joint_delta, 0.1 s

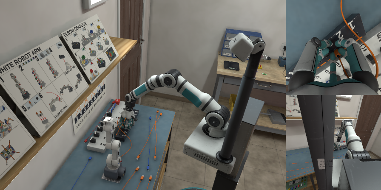R joints 2 60 76 16 43 -29, 706 27 63, 4 18 -98, 96 26 9, 30, tips 0 -22 146, 20 -6 147, 14 19 147, -15 19 147, -20 -6 146. Torso joints 727. Base. Camera -169 1238 1289, 44 -72 -53, -84 -55 5

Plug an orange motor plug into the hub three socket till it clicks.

R500502495499503501510t500494500i506498500m502507499r501507499l494498500
